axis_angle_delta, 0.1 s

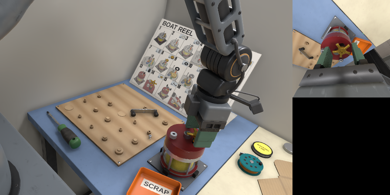R 485 -140 124, -1 0 -100, -67 -74 0, 56. Base. Camera 58 -277 455, 70 49 -52, 64 -75 15

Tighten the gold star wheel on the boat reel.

position: 0.0 0.0 0.0; rotation: -0.01 0.02 -1.00 0.3; gripper: 3.9
base: 0.0 0.0 0.0
